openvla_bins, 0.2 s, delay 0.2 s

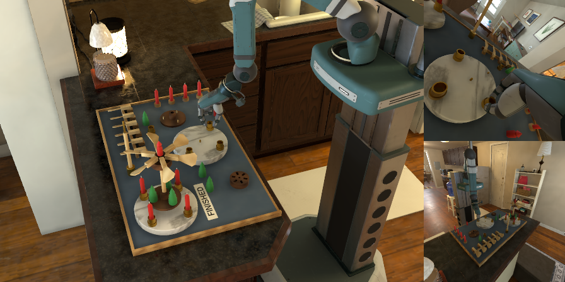R -8 -62 1665, 1 75 66, -100 -6 8, 6, tips 15 31 124, 16 60 125, 7 45 63. Base. Camera 2008, -1 -76 -65

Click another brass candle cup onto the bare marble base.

128 128 128 128 128 128 0 128 128 128 128 128 128 128 128 128 128 128 128
